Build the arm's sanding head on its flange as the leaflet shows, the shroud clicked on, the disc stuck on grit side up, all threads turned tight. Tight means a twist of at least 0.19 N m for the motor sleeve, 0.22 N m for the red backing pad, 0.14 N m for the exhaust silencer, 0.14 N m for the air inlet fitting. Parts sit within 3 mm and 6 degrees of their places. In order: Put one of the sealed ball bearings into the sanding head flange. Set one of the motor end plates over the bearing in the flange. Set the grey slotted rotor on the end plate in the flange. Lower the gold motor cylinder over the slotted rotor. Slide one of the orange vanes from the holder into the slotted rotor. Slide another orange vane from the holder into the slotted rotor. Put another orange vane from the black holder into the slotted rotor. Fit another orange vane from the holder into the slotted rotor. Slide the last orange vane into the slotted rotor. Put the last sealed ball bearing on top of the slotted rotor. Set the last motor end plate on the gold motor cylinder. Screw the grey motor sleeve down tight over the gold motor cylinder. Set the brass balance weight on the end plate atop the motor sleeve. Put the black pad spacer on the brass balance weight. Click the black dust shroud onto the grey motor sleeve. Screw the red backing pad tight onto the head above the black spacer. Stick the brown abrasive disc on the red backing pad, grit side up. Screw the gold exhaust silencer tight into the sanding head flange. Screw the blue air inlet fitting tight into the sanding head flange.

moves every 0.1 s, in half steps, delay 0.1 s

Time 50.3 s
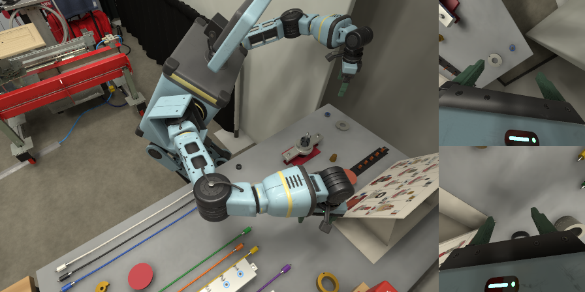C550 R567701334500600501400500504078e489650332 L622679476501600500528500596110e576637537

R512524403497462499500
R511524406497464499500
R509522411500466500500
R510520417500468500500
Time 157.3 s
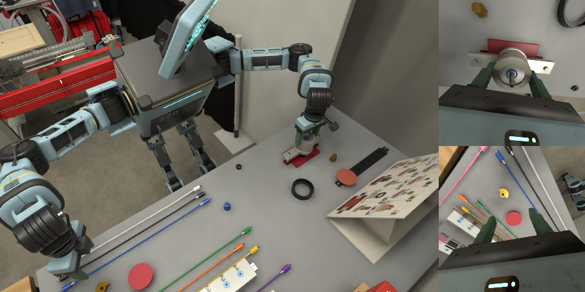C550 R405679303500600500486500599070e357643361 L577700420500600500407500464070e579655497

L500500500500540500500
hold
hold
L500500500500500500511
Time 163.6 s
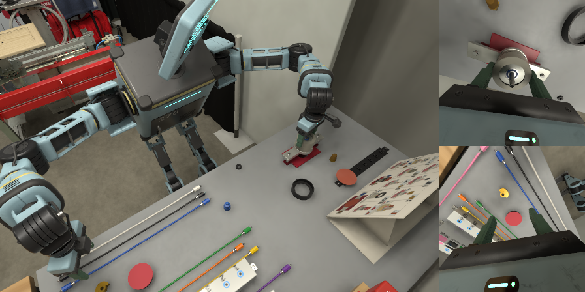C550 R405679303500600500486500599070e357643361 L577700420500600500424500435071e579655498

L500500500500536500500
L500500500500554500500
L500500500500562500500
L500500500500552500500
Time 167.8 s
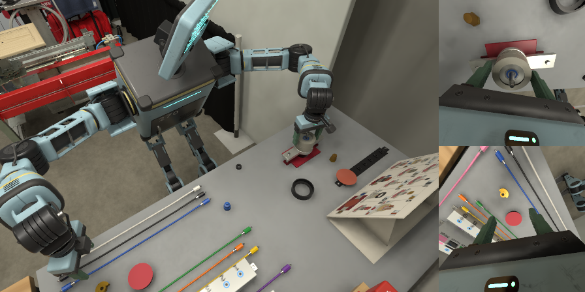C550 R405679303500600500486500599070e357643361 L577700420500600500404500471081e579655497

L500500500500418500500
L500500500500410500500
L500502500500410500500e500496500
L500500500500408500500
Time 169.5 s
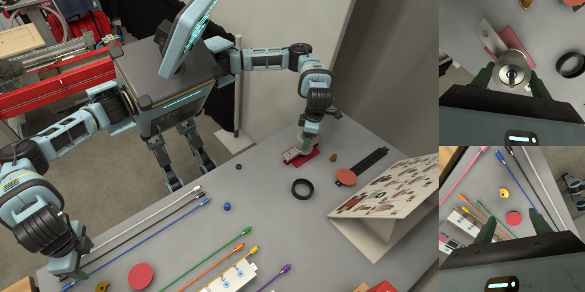C550 R405679303500600500486500599070e356642361 L577700420500600500465500406071e579655497

L500502500500596500500
L500502500500598500500
L500502500500598500500
L498500501500576500500e501496502
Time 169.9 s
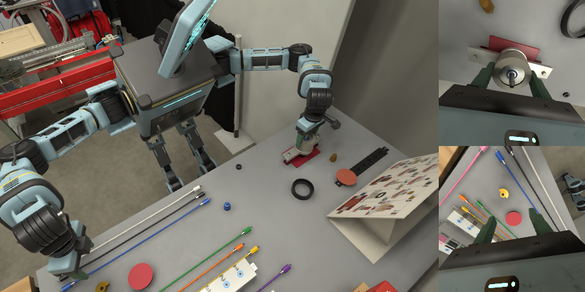C550 R405679303500600500486500599070e356642361 L577700420500600499414500449071e579655497

L498500501500540500500
L500500500500512500500
hold
L500500500500502500504
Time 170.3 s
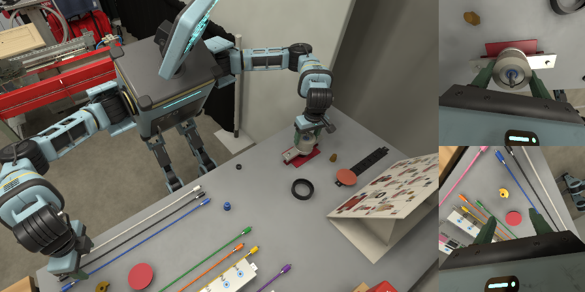C550 R405679303500600500486500599070e357643361 L577700421500600500404500473070e579655498

L500500500500502500511
hold
hold
L500500500500500500500
L500500500500478500500
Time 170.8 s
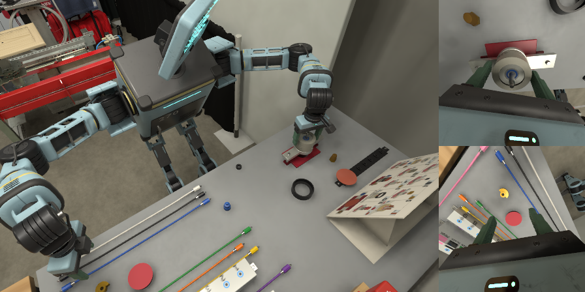C550 R405679303500600500486500599070e357643361 L577700420500600500404500474081e579655498

L500500500500442500500
L500500500500418500500
L500500500500410500500
L500500500500410500500e500494500
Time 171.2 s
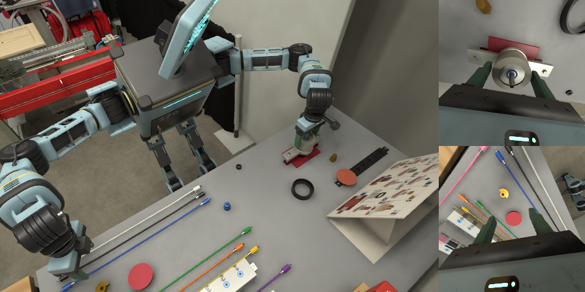C550 R405679303500600500486500599070e357643361 L577700420500600500420500439081e579655498

L500500500500410500500
L500500500500430500500
L500500500500466500500
hold
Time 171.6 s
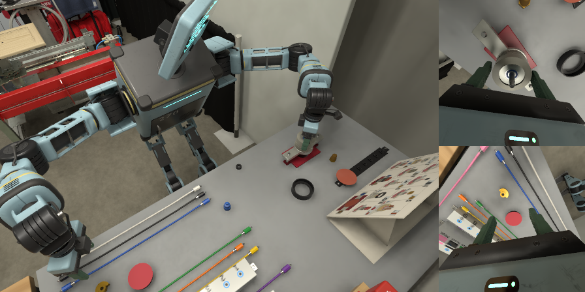C550 R405679303500600500486500599070e357643361 L577700421500600500472500404081e579655498

hold
L500500500500502500494
hold
L500500500500500500494
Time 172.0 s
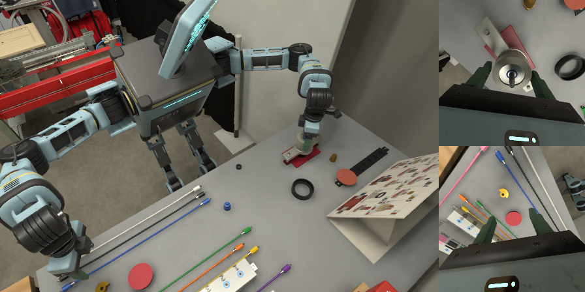C550 R405679303500600500486500599070e357643361 L577700420500600500475500403079e579655498

L500500500500500500494
L500500500500500500494
hold
L500500500500522500500
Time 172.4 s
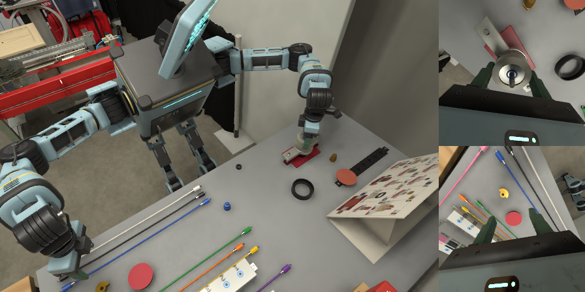C550 R405679303500600500486500599070e357643361 L577700420500600500475500403071e579655498

L500500500500558500494e500496500
L500500500500584500500
L500500500500594500500
L500500500500598500500
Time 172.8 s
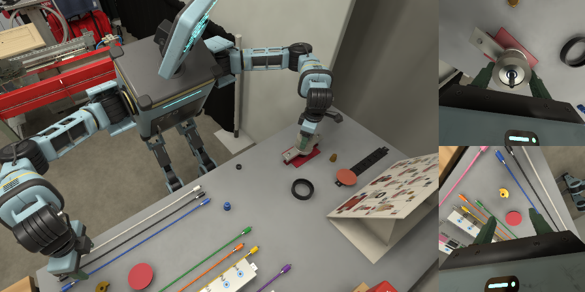C550 R405679303500600500486500599070e356642361 L577700420500600500451500413071e579654497

L499500503500596500500e501500502
L500500500500574500500
L500500500500540500500
hold
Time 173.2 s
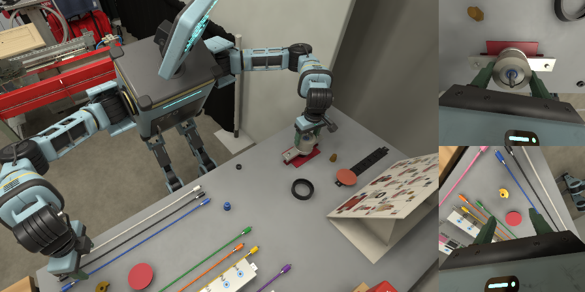C550 R405679303500600500486500599070e356643361 L577700420500600500407500463071e579655497

L500500500500504500494
hold
hold
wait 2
L500500500500500500511
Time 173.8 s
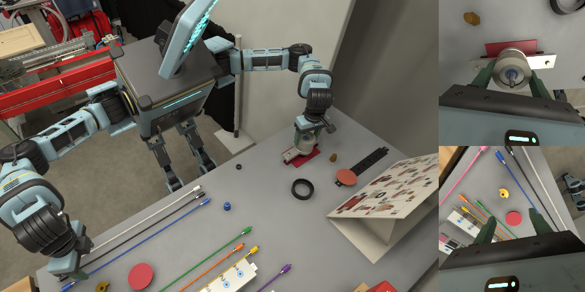C550 R405679303500600500486500599070e357643361 L577700420500600500404500473070e579655497

hold
hold
hold
L500500500500480500500
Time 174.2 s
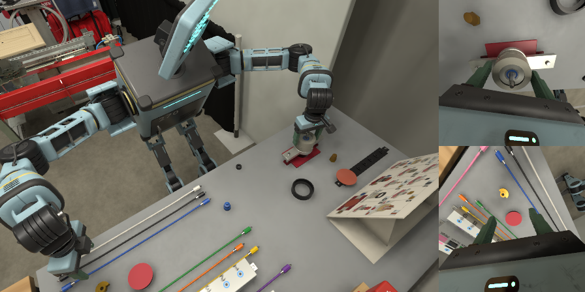C550 R405679303500600500486500599070e357643361 L577700420500600500404500473081e579655497

L500500500500442500500
L500500500500418500500e500496500
L500500500500410500500
L500500500500408500500
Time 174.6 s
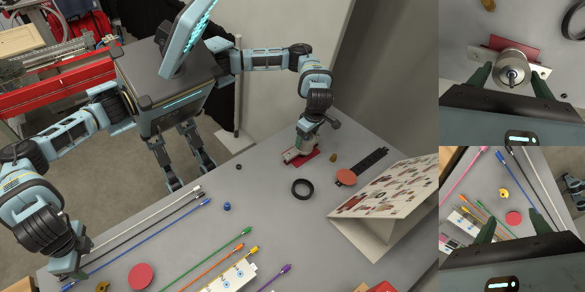C550 R405679303500600500486500599070e357643361 L577700420500600500426500433081e579655497

L500502500500410500500e500496500
L500500500500430500500
L500500500500468500500
hold
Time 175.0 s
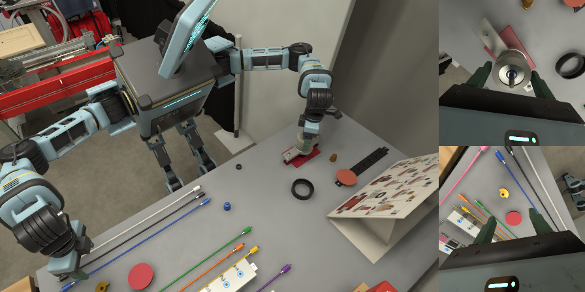C550 R405679303500600500486500599070e356642361 L577700420500600500472500404081e579654497

L500500500
L500498500500500500494
hold
L500500500500500500494
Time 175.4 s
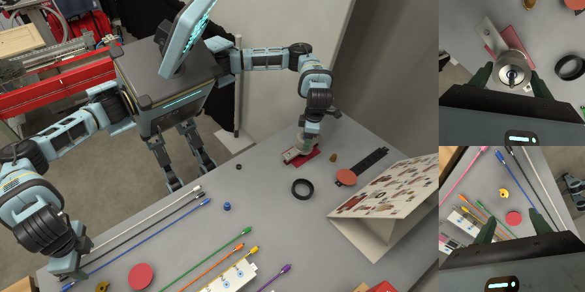C550 R405679303500600500486500599070e356642361 L577700420500600500476500403075e579654497

hold
L500500500500500500494
hold
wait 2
L500500500500522500500
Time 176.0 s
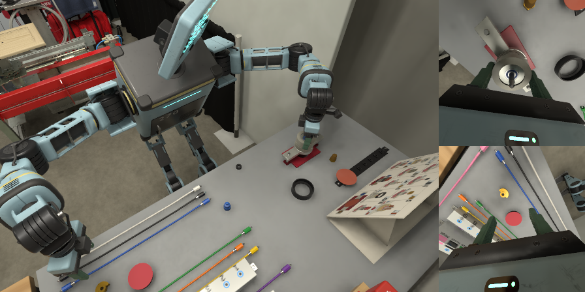C550 R405679303500600500486500599070e356642361 L577700420500600500476500403071e579654497

L500500500500558500500
L498502501500586500500
L498502501500596500500e501496502
L500500500500598500500
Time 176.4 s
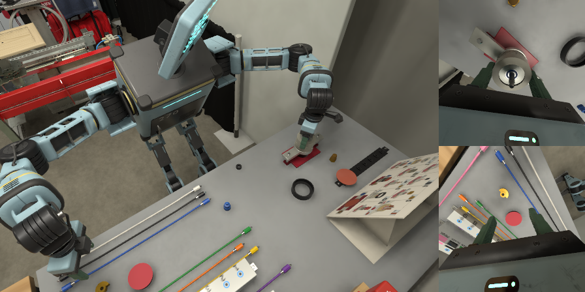C550 R405679303500600500486500599070e356642361 L577700420500600500444500417071e579655497

L498500501500600500500
L500500500500574500504
L500500500500538500504
hold
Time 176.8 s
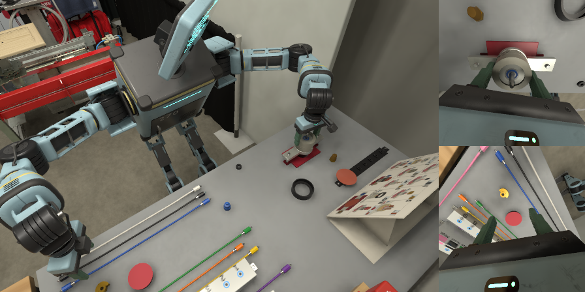C550 R405679303500600500486500599070e357643361 L577700421500600500407500464071e579655497

L500500500500502500504
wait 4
L500500500500502500511
hold
hold
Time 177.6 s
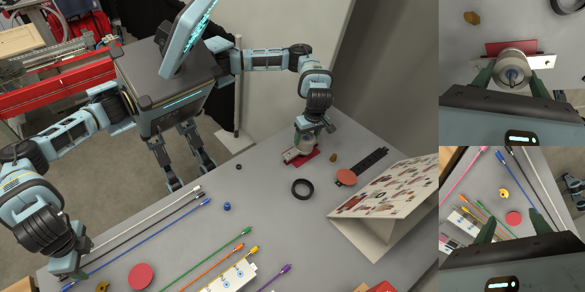C550 R405679303500600500486500599070e357643361 L577700420500600500404500472070e579655497

hold
L500500500500480500500
L500500500500442500500
L500500500500418500500e500494500
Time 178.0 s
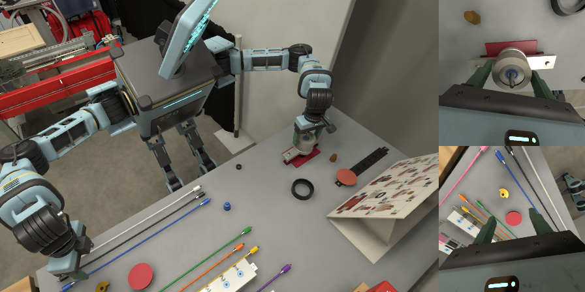C550 R405679303500600500486500599070e357643361 L577700420500600500406500467081e579655497

L500500500500410500500
L500500500500410500500
L500502500500410500500e500496500
L500500500500430500500
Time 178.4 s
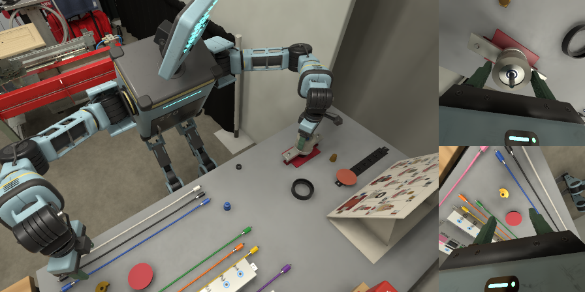C550 R405679303500600500486500599070e357643361 L577700420500600500445500416081e579655497

L500498500500466500500
L500500500
hold
L500500500500500500494
